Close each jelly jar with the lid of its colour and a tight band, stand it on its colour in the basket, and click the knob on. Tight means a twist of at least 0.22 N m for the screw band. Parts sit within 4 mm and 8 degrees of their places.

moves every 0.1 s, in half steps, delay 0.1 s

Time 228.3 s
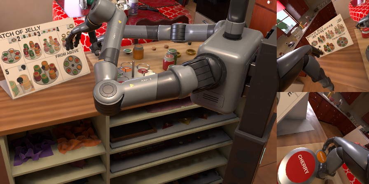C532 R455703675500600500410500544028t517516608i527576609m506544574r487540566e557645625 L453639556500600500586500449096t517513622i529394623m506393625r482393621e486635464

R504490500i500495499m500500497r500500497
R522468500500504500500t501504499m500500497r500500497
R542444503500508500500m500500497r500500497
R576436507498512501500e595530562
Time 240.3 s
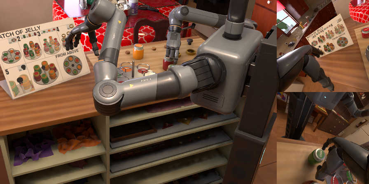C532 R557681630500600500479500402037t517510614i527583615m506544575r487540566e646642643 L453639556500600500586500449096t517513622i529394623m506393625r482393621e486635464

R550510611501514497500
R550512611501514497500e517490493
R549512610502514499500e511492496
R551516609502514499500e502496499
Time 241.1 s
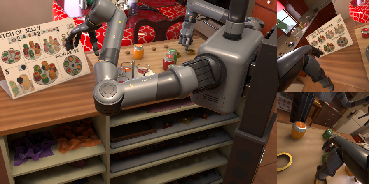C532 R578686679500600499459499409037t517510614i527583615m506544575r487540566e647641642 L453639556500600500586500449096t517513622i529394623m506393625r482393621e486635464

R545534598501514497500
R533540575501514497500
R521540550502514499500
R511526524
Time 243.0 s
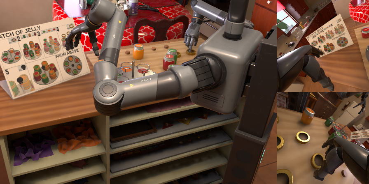C532 R587696699500600500447500415081t517492623i529602624m506577623r487540566e638644646 L453639556500600500586500449096t517513622i529394623m506393625r482393621e486635464

Ri500504499m500526501
Ri500503499m500510499
hold
hold
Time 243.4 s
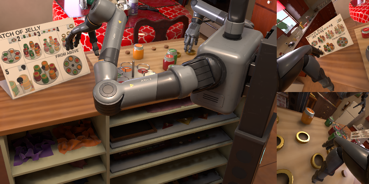C532 R587696699500600500447500415096t517487622i529605624m506606625r487540566e638644646 L453639556500600500586500449096t517513622i529394623m506393625r482393621e486635464

hold
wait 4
R498518501t500512502i499495501m500494500
R496534501t500518502i499489501m500489500
R496532501t500517501i499488501m500488500
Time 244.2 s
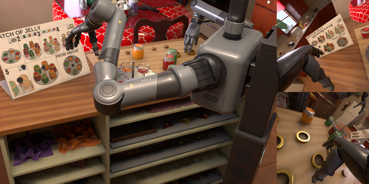C532 R587698699500600500447500415094t517493623i529603624m506604625r487540566e637646645 L453639556500600500586500449096t517513622i529394623m506393625r482393621e486635464

R498520501502500499500t500513500i499488500m500488500
Rt500512500i499488500m500488500
Rt500511500i499488500m500488500
Rt500509500i499488500m500488500
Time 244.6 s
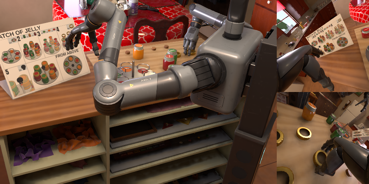C532 R587702700500600500447500415059t517512624i527586625m506588625r487540566e637647645 L453639556500600500586500449096t517513622i529394623m506393625r482393621e486635464

R500500500t500501500i500496500m500488500
Rt501506500i500499500m500499500
Rt502519498i500495500m500497499r500500498
Rt502531494i499490499m500493498r500500497
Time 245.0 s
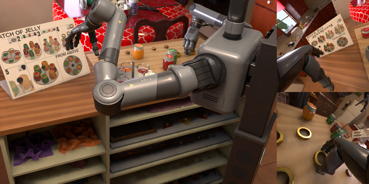C532 R587702700500600500447500415054t517511624i527582625m506580625r487540566e637647645 L453639556500600500586500449096t517513622i529394623m506393625r482393621e486635464

Rt502530493i499486498m500488497
R496496500t502529493i499483498m500485497r500500497
R476470494500496500500m500485496r500500497
R452444487500492500500t503528493
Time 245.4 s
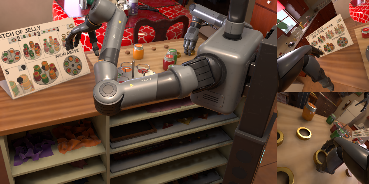C532 R586702700500600500447500415051t516517624i527584625m506583625r487541563e636647645 L453639556500600500586500449096t517513622i529394623m506393625r482393621e486635464

R420438477499490498500r500500497
R392446471500488500500e452478519
R380452467500488500500e439480520
R380454467500488500500m500486497r500501498e427490516
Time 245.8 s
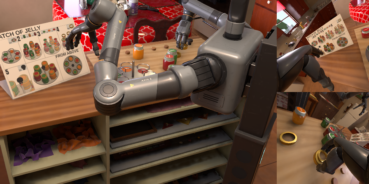C532 R567688694500600501455501411050t516516624i527583625m506582624r487541559e626642649 L453639556500600500586500449096t517513622i529394623m506393625r482393621e486634464

R380456467498488501500e416482516
R380456467499488503500
R382456467501488502500t504529493r500501499e403480505
R382458467500488500500e394470498
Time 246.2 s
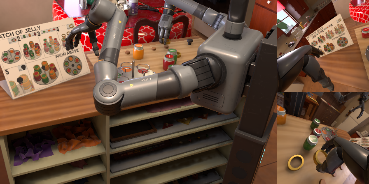C532 R540679687500600500463500407050t516516624i527583625m506582624r487542558e606639651 L453639556500600499586500449096t517513622i529394623m506393625r482393621e486634464

R380460467501488502500e386468489
R384466468503486501500
R404484473503486501500
R433504481501488502500
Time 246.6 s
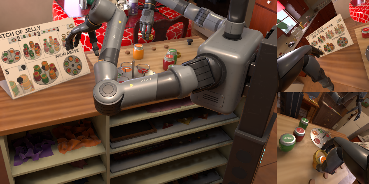C532 R515671680500600500473500404050t517516624i527583625m506582624r486542557e580632646 L453639556500600499586500449096t517513622i529394623m506393625r482393621e486635464

R466508490
hold
R501500502
hold
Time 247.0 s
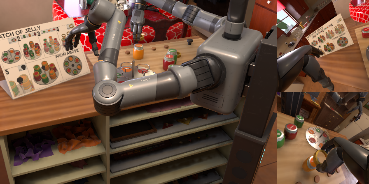C532 R508672678500600500477500403050t517516624i527583625m506582624r486542557e574630643 L453639556500600500586500449096t517513622i529394623m506393625r482393621e486635464

hold
hold
hold
hold
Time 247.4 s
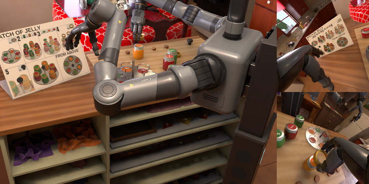C532 R508672678500600500477500403050t517516624i527583625m506582624r486542557e574630643 L453639556500600500586500449096t517513622i529394623m506393625r482393621e486635464

hold
hold
R503526501
R503550503
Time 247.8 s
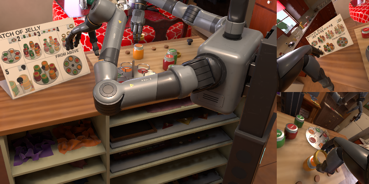C532 R508673678500600500477500403050t517516624i527583625m506582624r486542557e574630643 L453639556500600500586500449096t517513622i529394623m506393625r482393621e486635464

R503552503
R503538503
R500526500502500499500
R499514498
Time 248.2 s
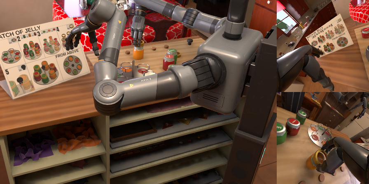C532 R509682679500600500477500403050t517516624i527583625m506582624r486542557e573633642 L453639556500600500586500449096t517513622i529394623m506393625r482393621e486635464

hold
R501508502
hold
hold
